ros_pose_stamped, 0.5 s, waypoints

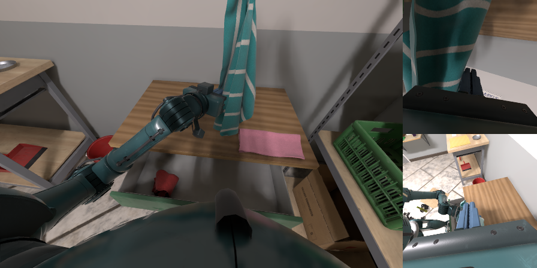R 505 -17 1294, 8 78 -62, 100 -4 7, 2. L 537 19 1028, 89 -39 -24, 40 91 0, 2. Base. Camera 108 12 1293, 67 10 -73, 15 -99 0
right_pose: {position: {x: 0.5055, y: -0.0171, z: 1.2937}, orientation: {x: -0.638, y: -0.634, z: -0.336, w: 0.278}}
right_gripper: {position: 0.0021}
left_pose: {position: {x: 0.5372, y: 0.0194, z: 1.0285}, orientation: {x: 0.162, y: 0.772, z: -0.128, w: 0.601}}
left_gripper: {position: 0.0019}
base: {forward: 0.0000, left: 0.0000, turn_left: 0.000}

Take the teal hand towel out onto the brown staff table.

right_pose: {position: {x: 0.4976, y: -0.0183, z: 1.2877}, orientation: {x: -0.595, y: -0.690, z: -0.360, w: 0.201}}
right_gripper: {position: 0.0002}
left_pose: {position: {x: 0.5215, y: 0.0575, z: 1.0385}, orientation: {x: 0.248, y: 0.778, z: -0.078, w: 0.571}}
left_gripper: {position: 0.0000}
base: {forward: 0.0007, left: 0.0002, turn_left: 0.000}
